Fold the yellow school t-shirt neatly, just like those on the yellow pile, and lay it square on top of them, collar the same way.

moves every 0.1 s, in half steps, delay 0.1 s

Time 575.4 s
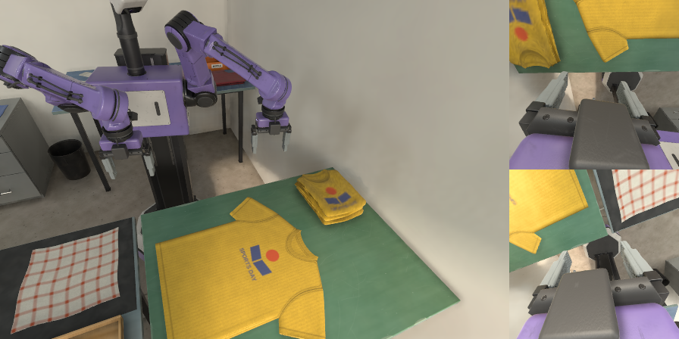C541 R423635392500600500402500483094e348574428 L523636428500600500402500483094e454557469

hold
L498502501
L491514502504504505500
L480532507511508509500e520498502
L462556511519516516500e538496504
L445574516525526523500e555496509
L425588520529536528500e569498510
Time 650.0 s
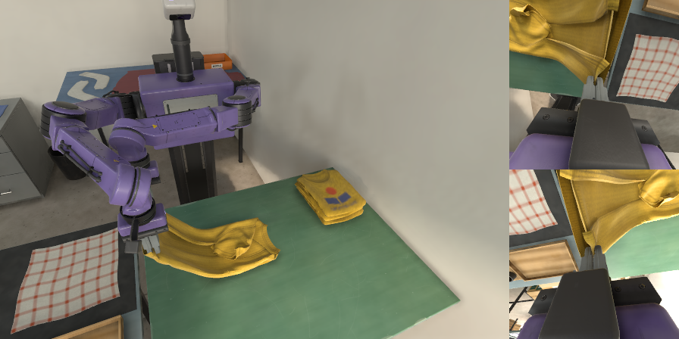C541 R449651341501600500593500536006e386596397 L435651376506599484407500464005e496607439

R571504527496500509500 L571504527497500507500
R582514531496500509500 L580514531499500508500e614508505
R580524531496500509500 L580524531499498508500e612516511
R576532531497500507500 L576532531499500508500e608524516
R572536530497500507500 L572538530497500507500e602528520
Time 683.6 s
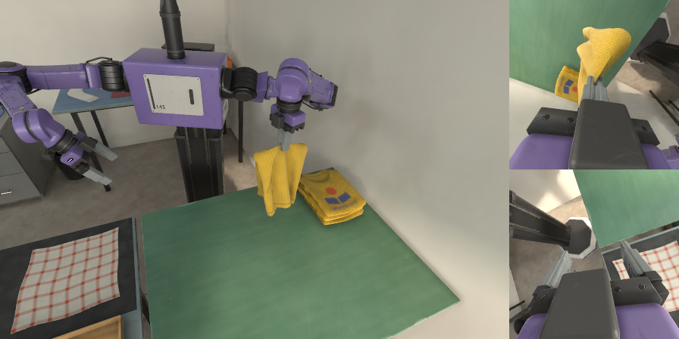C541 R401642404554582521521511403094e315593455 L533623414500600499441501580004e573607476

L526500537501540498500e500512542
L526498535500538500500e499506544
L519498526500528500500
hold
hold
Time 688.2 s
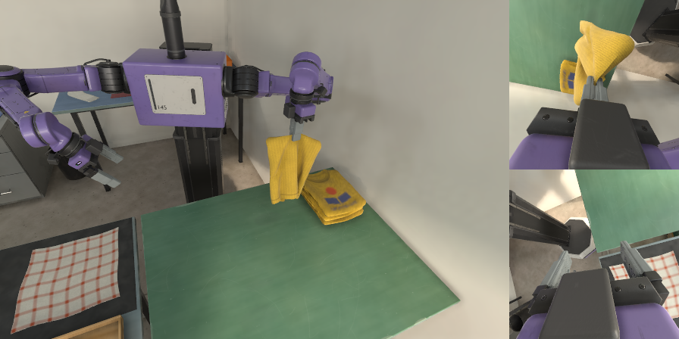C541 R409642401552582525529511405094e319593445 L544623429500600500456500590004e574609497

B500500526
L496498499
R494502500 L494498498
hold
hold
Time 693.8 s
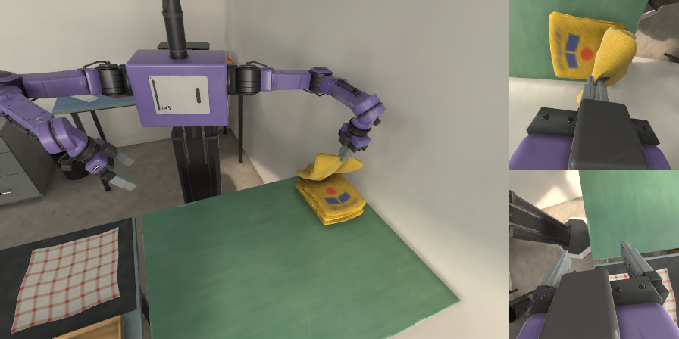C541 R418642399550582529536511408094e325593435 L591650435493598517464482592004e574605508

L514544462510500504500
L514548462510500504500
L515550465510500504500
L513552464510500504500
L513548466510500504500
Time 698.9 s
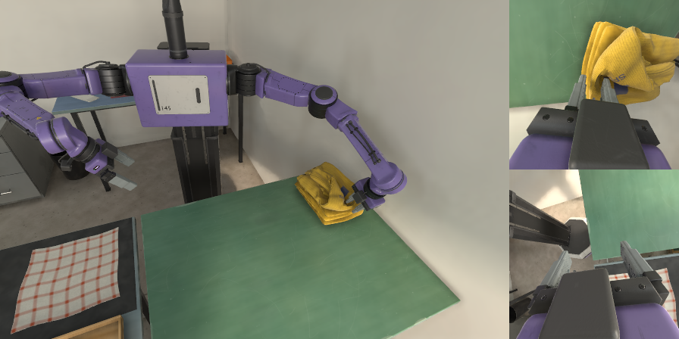C541 R418642399550582529537511408094e325593435 L601681408487593533461464585030e569606460

L492446506478504492500e533482584
L487438515475504492500
L483432520474504490500
L482432521475504492500
L483436520477504493500
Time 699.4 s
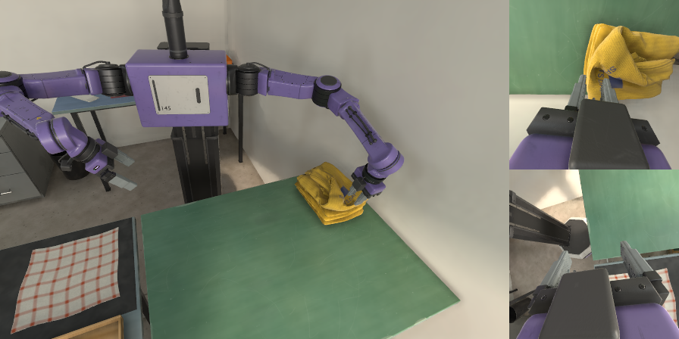C541 R418642399550582529537511408094e325593435 L599671409493598519463480591030e574602476

L487454515484502494500
hold
hold
L500498500
hold
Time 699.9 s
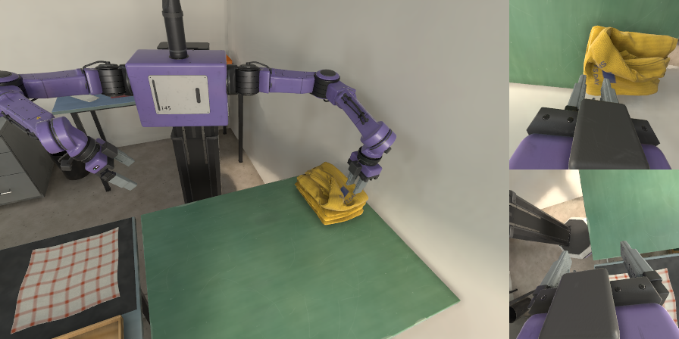C541 R418642399550582529537511408094e325593435 L597662412498600508463492593030e576601488

hold
L493502515500486500500
L488504529498472499503
L483506541498460499500
L482504545498454499500
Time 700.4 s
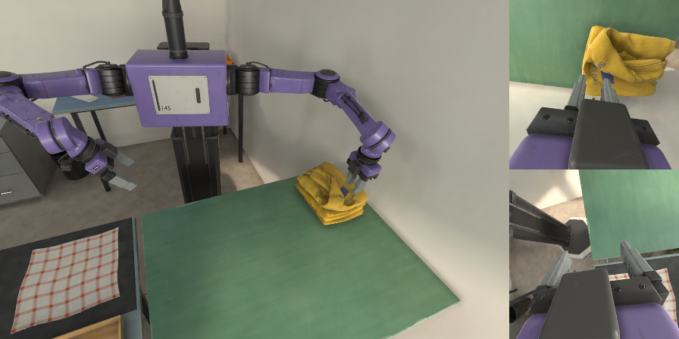C541 R418642399550582529537511408094e325593435 L596662413497600508458492590033e576602490

L482504545498452499500
L482504545498452499500
L482506545500454497500
L481506547500454497503
L482506548500454497500
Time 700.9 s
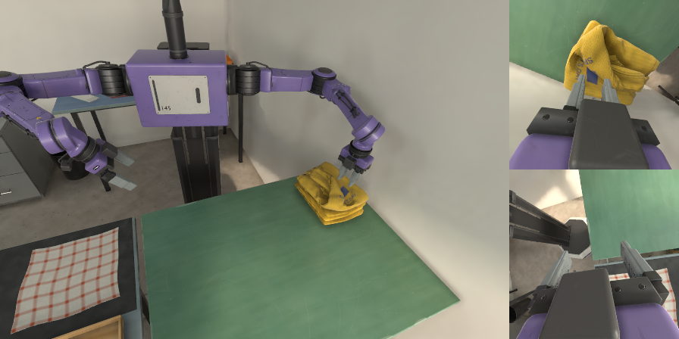C541 R418642399550582529537511408094e325593435 L593663422497600505431494573033e576604501

L482504548498454499500
L482504545498454499500
L482504545498452499500
L482506545500452497500
L483506547500452497503
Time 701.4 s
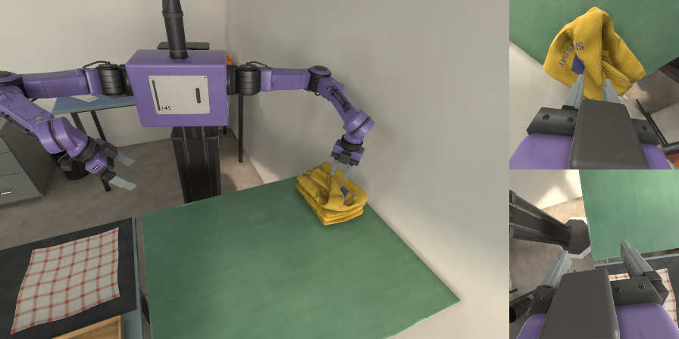C541 R418642399550582529537511408094e325593435 L589664431497600503412496547036e573606512

L481506547500454500500
L482504548498454499500
L482504545498454499500
L482504545500454497500
L482506545500454497500
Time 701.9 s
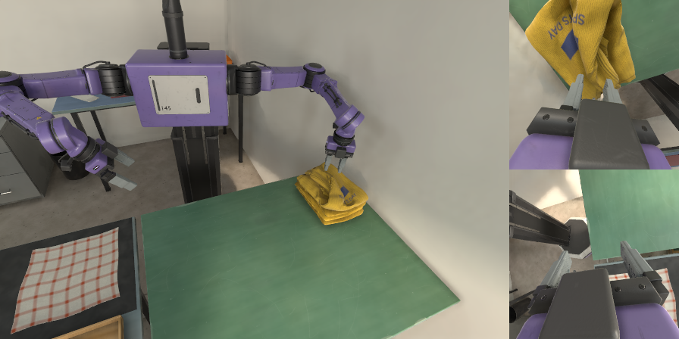C541 R418642399550582529537511408094e325593435 L586665441498600501401498516039e570606522

L481506547500454497504
L483506547498454499500
L482504545498454499500
L483504547498454499500
L483504544498456499500
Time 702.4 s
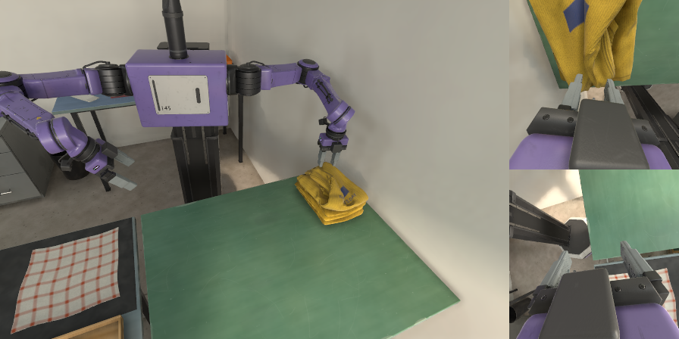C541 R418642399550582529537511408094e325593435 L582666450499600500401499484043e564606532

L488504532500468500500
hold
hold
L499500502500498500500
hold
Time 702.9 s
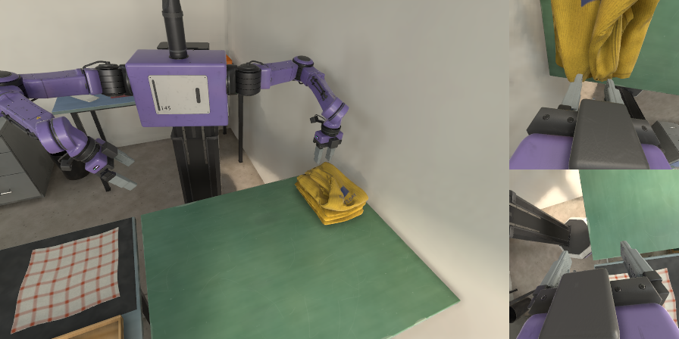C541 R418642399550582529537511408094e325593435 L580667456500600500407500464043e561604537

hold
hold
L500520500
L500540500
L500556500
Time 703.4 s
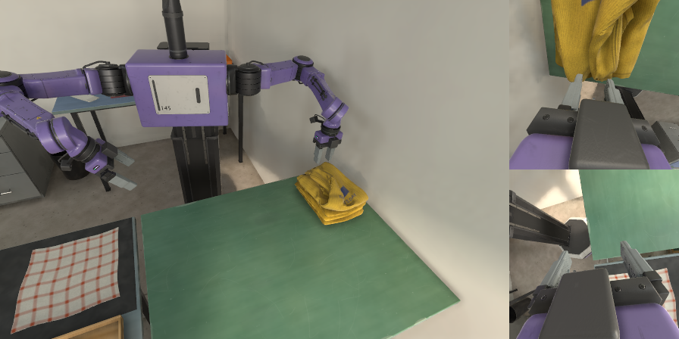C541 R418642399550582529537511408094e325593435 L580667456500600500407500464043e560605537

L500560500
L498560499
L498558499
L498542499
hold
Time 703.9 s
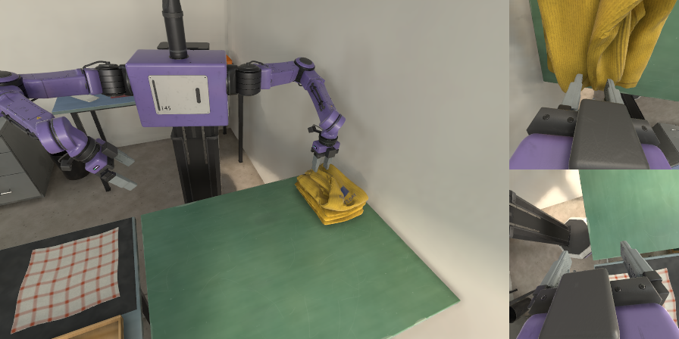C541 R418642399550582529537511408094e325593435 L580679456500600500407500464043e561606536

hold
L499502502500500500497
hold
L500500500500500500497
L500500500
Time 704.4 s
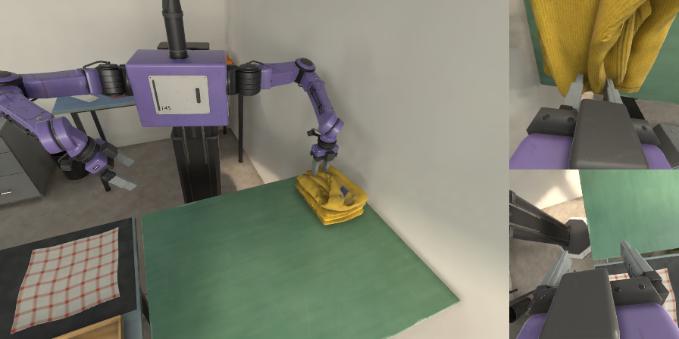C541 R418642399550582529537511408094e325593435 L580682456500600500407500464040e562607535

L500500500500500500497
hold
L500500500500500500497
hold
L500500500500500500497
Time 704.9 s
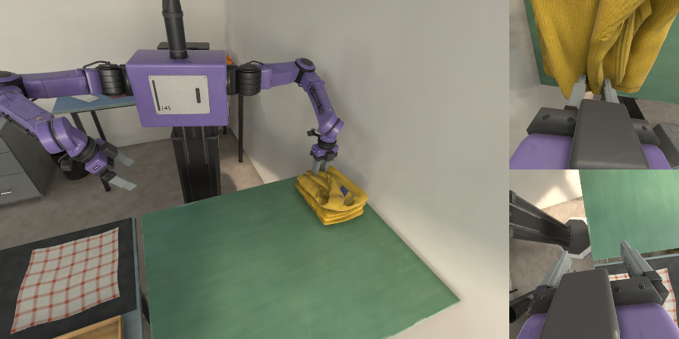C541 R418642399550582529537511408094e325593435 L580682456500600500407500464031e562607535

hold
L500500500500500500497
hold
L500500500500500500497
hold
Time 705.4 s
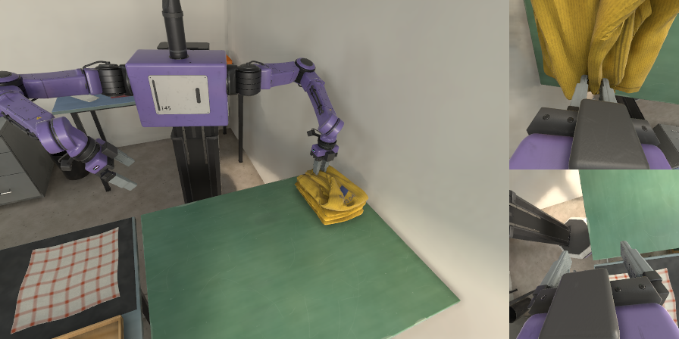C541 R418642399550582529537511408094e325593435 L580682456500600500407500464026e562607535

L500500500500500500497
hold
L500500500500500500497
hold
L500500500500500500497
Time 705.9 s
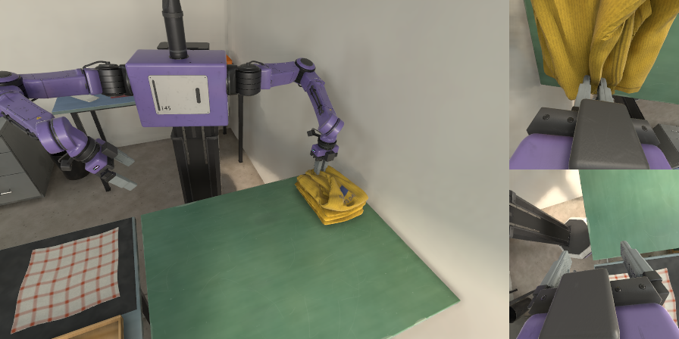C541 R418642399550582529537511408094e325593435 L580682456500600500407500464017e562607535

hold
L500500500500500500497
hold
L499500502500500500497
hold
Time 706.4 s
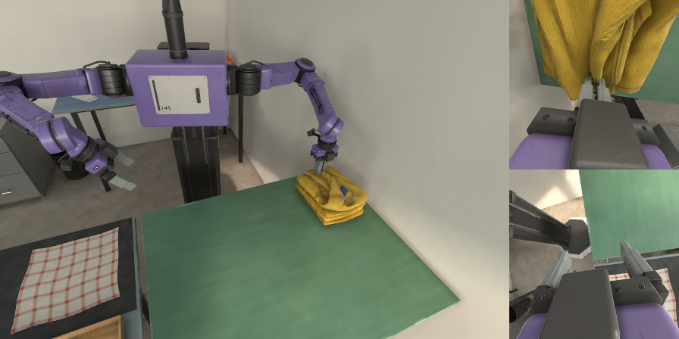C541 R418642399550582529537511408094e325593435 L580682456500600500407500464011e562607535

L499500502500500500497
L500500500
hold
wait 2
L496488499505500491508
L493478499507500482500
